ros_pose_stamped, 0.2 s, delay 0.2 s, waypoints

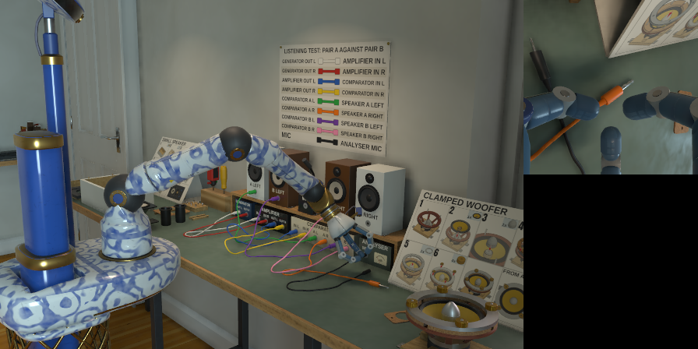R 636 -383 76, 26 -61 -75, -66 -68 32, 23, tips 0 -19 132, 17 10 132, -17 10 133. Base. Camera -591 -1372 642, 63 75 -20, 77 -64 0
pose: {position: {x: 0.6356, y: -0.3835, z: 0.0759}, orientation: {x: 0.886, y: -0.300, z: 0.238, w: 0.263}}
gripper: {position: 0.0234}
thumb: {thumb_x: 0.0000, thumb_y: -0.0192, thumb_z: 0.1325}
index: {index_x: 0.0173, index_y: 0.0098, index_z: 0.1324}
middle: {middle_x: -0.0172, middle_y: 0.0101, middle_z: 0.1329}
base: {forward: 0.0000, left: 0.0000, turn_left: 0.000}

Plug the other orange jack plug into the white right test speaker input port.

pose: {position: {x: 0.6268, y: -0.3889, z: 0.0727}, orientation: {x: 0.860, y: -0.395, z: 0.188, w: 0.265}}
gripper: {position: 0.0237}
thumb: {thumb_x: 0.0000, thumb_y: -0.0200, thumb_z: 0.1332}
index: {index_x: 0.0171, index_y: 0.0097, index_z: 0.1332}
middle: {middle_x: -0.0173, middle_y: 0.0101, middle_z: 0.1328}
base: {forward: 0.0000, left: -0.0001, turn_left: 0.000}
